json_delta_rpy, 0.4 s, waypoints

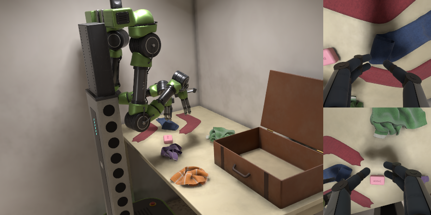R 348 -97 191, 17 1 -98, -30 -95 -6, 30, tips 0 -24 145, 12 23 146, -12 23 146. L 334 121 89, 2 2 -100, 66 75 3, 27, tips 0 22 145, 12 -21 147, -12 -22 146. Base. Camera -497 -1692 815, 38 87 -31, 90 -42 -9

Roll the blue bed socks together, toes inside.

{"right": {"position": {"x": -0.2, "y": 0.1, "z": 0.0}, "thumb": {"thumb_x": 0.0, "thumb_y": -0.4, "thumb_z": 0.2}, "middle": {"middle_x": 0.0, "middle_y": 0.1, "middle_z": -0.1}}, "left": {"position": {"x": -10.4, "y": -5.6, "z": -61.8}, "rotation": {"roll": 6.3, "pitch": -5.5, "yaw": -11.2}, "grip": 0.22, "thumb": {"thumb_x": 0.0, "thumb_y": 0.6, "thumb_z": 0.0}, "index": {"index_x": 0.0, "index_y": -0.8, "index_z": 0.0}, "middle": {"middle_x": 0.0, "middle_y": -0.8, "middle_z": 0.0}}, "base": {"forward": 0.0, "left": 0.1, "turn_left": 0.0}}
